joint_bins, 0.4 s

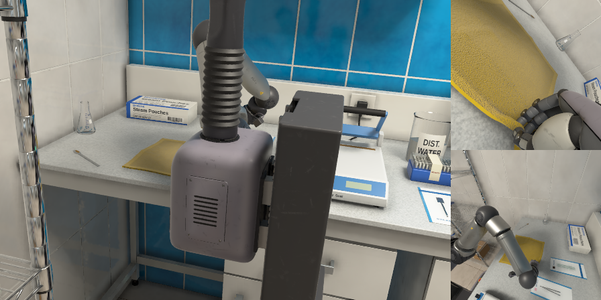R joints 152 32 -94 109 73 -74 -138, 154 -530 12, 0 0 -100, 100 -2 0, 0, tips 14 39 100, 18 51 103, 3 51 102, -10 53 102. Torso joints 689. Camera -132 692 481, 22 -91 -35, -96 -26 6

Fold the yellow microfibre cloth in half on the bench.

127 127 131 128 129 130 130 0 128 128 129 128 127 128 129 126 128 128 125 128 128
